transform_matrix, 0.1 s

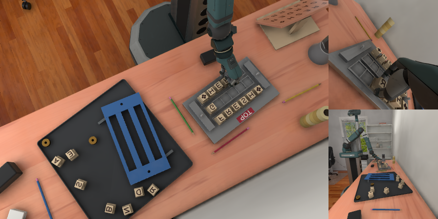R 49 528 802, 13 6 -99, -18 98 4, 18, tips 15 24 124, 15 71 125, 7 43 71. Base. Camera 431 767 1849, -10 -22 -97, -90 44 0
matrix: -0.976 -0.178 0.129 0.049 -0.171 0.983 0.064 0.528 -0.138 0.041 -0.990 0.802; gripper: 0.018; thumb: 0.015 0.024 0.124; index: 0.015 0.071 0.125; middle: 0.007 0.043 0.071
base: 0.000 0.000 0.000

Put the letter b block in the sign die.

matrix: -0.975 -0.178 0.129 0.049 -0.171 0.983 0.064 0.528 -0.139 0.041 -0.990 0.807; thumb: 0.015 0.023 0.124; middle: 0.007 0.043 0.073
